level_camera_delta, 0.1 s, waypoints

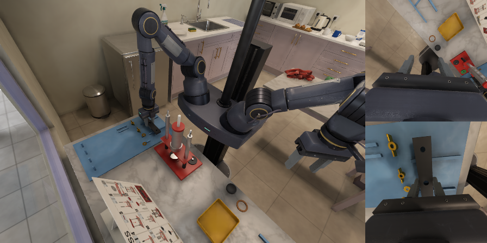R -135 720 709, 0 100 -1, 76 0 65, 33. L 391 397 254, 0 100 0, -99 0 12, 63. Base. Camera 762, 7 70 72, 100 -9 0

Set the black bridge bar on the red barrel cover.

R520434501500498500493 L501500500500500500500 B501500500
